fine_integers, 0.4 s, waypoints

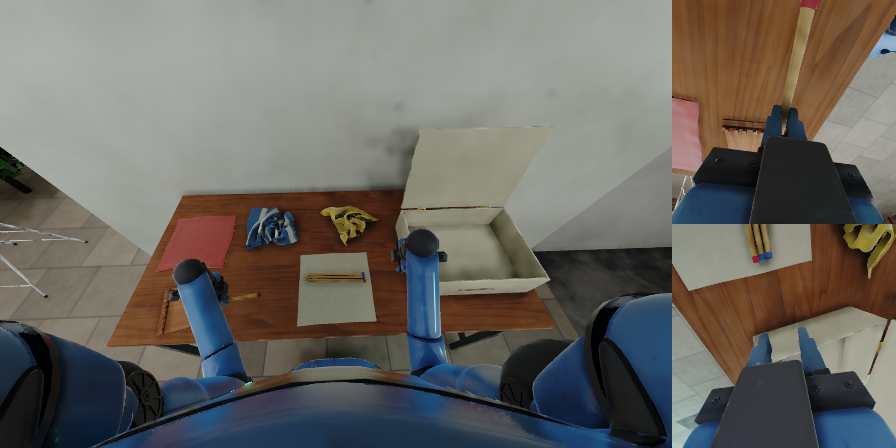R 447 -235 185, 27 -4 -96, 96 0 27, 40. L 373 377 92, 0 1 -100, -99 -13 0, 11. Base. Camera 104 -3 874, 60 -3 -80, -4 -100 0
44661,-23510,18464,20681,20509,2484,4028,37320,37742,9153,-23632,20632,50,1095,0,0,0

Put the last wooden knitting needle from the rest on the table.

44664,-23530,18462,20684,20514,2492,4028,41394,23160,9169,-22822,21535,-33,832,-6,14,2
